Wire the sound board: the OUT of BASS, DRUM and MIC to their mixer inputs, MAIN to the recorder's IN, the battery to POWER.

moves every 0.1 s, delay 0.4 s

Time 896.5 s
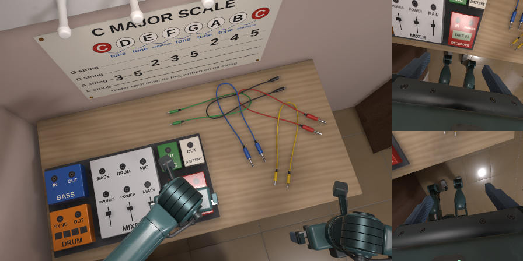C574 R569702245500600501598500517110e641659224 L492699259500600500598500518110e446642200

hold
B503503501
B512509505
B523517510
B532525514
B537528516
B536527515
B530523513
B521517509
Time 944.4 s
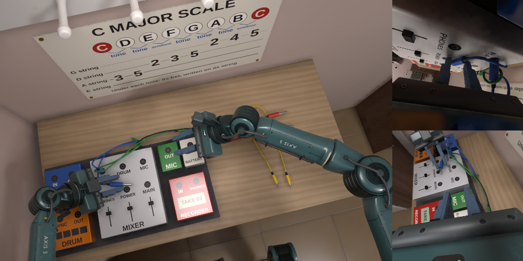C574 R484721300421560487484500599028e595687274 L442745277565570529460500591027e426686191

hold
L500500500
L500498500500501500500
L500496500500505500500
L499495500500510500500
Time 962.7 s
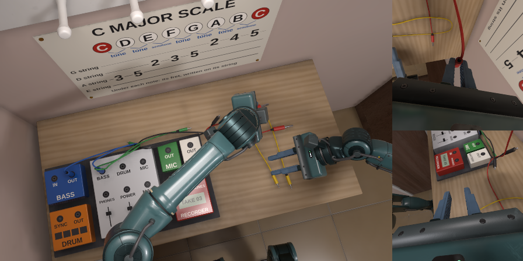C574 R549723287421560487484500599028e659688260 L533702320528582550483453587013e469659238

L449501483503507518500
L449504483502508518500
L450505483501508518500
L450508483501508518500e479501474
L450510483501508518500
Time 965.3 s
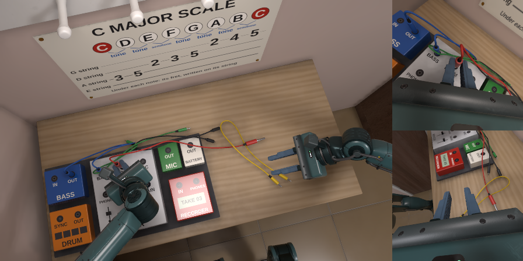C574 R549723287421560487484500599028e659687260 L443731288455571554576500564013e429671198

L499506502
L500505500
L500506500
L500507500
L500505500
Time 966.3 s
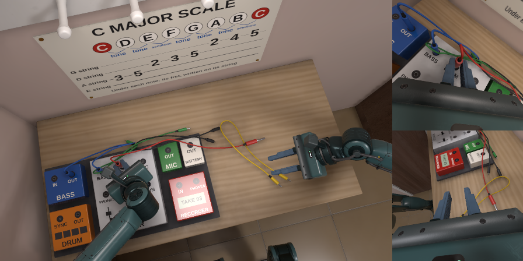C574 R549723287421560487484500599028e659687260 L442737289454571554577500564013e429672200

L500502500
L500506500
L500511500499500500500
L499515500
L500517499498500499500
L500518498498500498500
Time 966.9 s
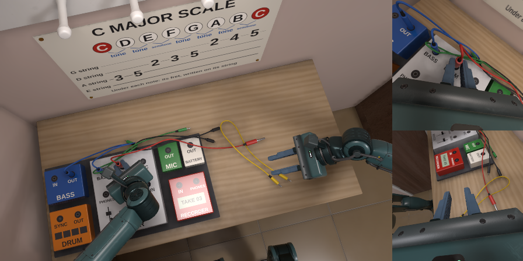C574 R549723287421560487484500599028e659687260 L442738289454571554576500564013e429673200

L500521498
L500519498497500497500
L501515497
hold
hold
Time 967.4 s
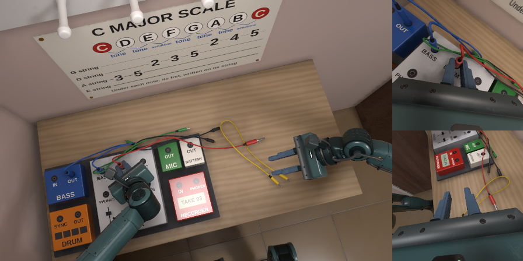C574 R549723287421560487484500599028e659687260 L442742290454570554576500564013e430674202

L500511498497500498500
L500507498498500499500
L500502498
L499499499499500500500
L500498499
L500498499500500500500
hold
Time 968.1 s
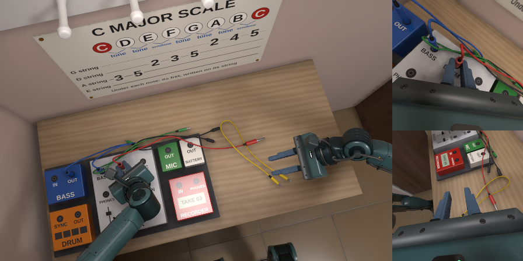C574 R549723287421560487484500599028e659687260 L442742290454570554576500565013e430675202

hold
R501498500503498499492 L500498499500500500515
R501496500506496498500
R501492499510492497500
R501490499513489495500
R502488500517486494500 L501498498
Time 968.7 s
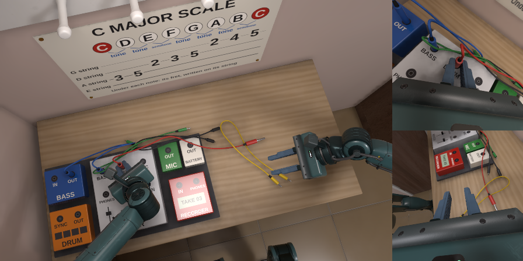C574 R549723287421560487484500599028e659687260 L442742290455571554577500564013e430675201

R502487499519483493500 L503494496
R503488498519482493500 L506488493
R503490498518481493500 L508483490
R504493498517480492500 L510475488
R503494498517480492500 L511470486e499487490
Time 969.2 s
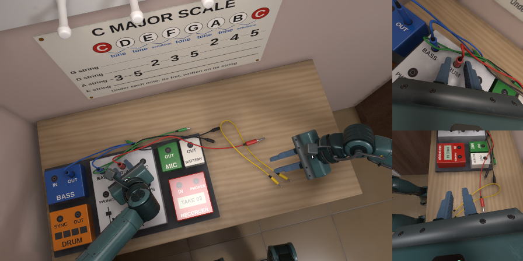C574 R550717287430570488463479591020e657683262 L443741289455571554577500564028e429675201

R504497497516480493500 L511468487
R504499497515479493500 L509470490
R504502497514478492500 L506478493
R504504497513478491500 L503487495
R504507497512478492500 L501494498500500501500
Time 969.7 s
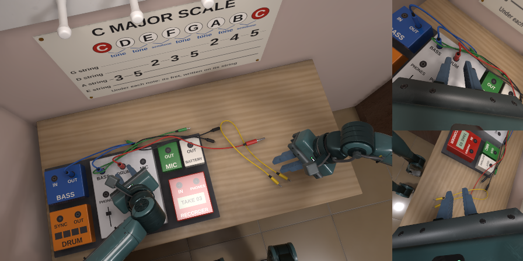C574 R552713286445583491430460559020e652677265 L448728283455571554577500564028e428671196

R504509497512477492500
R505512497510477491500
R504514497509476491500e490495504
R504517497509476491500e490497504
R504520497508476491500
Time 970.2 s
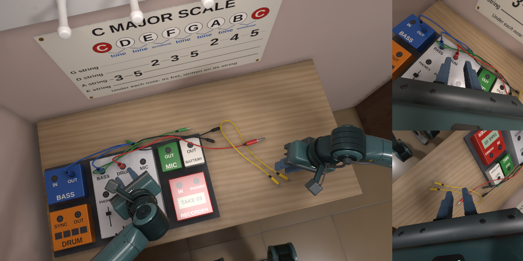C574 R554715284462592493408463514020e647674267 L450719280454571554577501564028e428667193

R504524498506475491500
R504527498506475491500
R504530498505476491500
R504533498503478491500
R502533499502482493500
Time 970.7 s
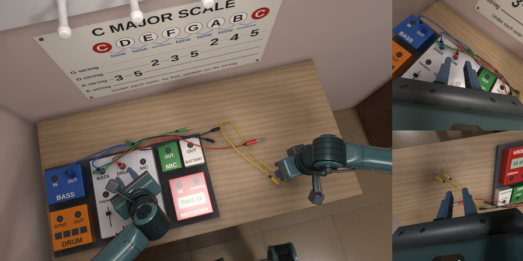C574 R556724283482598496408482465020e641674270 L450719280454571554577501564028e428667193

R501531500502487495500
R501523500501493498500
R501515499500497499500
R501507500
R500502500
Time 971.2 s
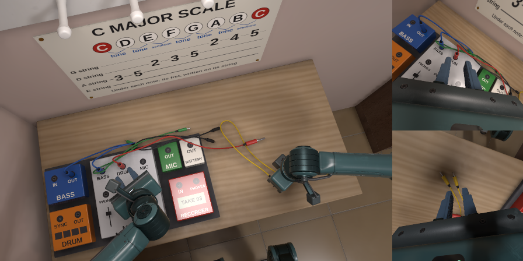C574 R558741282498600499428498430020e634679273 L450719280454571554577501564028e428667193

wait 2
R500503500
R500507500
R501513500
R501518501501501501500
R501519501e500506500
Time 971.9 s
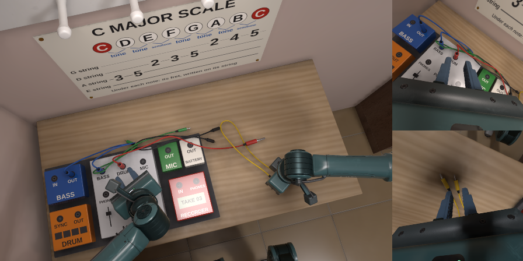C574 R558747282500600500432500427020e633682273 L450719280454571554577501564028e428667193

R501517500
R500513500
R499510500
R500506500
R501504500
